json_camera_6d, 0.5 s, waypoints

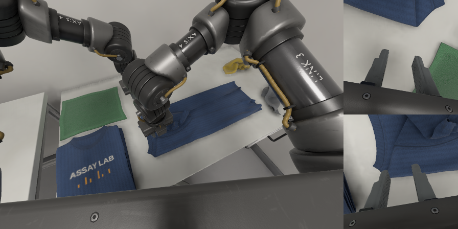R -54 71 514, -1 47 88, 86 -44 25, 35. L -162 -88 625, -1 47 88, -86 44 -25, 38. Base. Head -5 55. Camera 1351, 0 -57 -82
{"right": {"position": [-0.054, 0.071, 0.514], "rotation": [-0.507, -0.763, 0.401, 0.862, -0.442, 0.248], "gripper": 0.035}, "left": {"position": [-0.162, -0.088, 0.625], "rotation": [0.504, 0.764, -0.402, -0.864, 0.440, -0.247], "gripper": 0.038}, "base": [0.000, 0.000, 0.000], "head": [-0.086, 0.961]}

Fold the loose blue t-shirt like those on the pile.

{"right": {"position": [-0.067, 0.151, 0.556], "rotation": [-0.427, -0.741, 0.518, 0.904, -0.347, 0.248], "gripper": 0.035}, "left": {"position": [-0.149, -0.020, 0.675], "rotation": [0.425, 0.741, -0.520, -0.905, 0.347, -0.245], "gripper": 0.038}, "base": [0.000, 0.000, 0.000], "head": [-0.084, 0.960]}
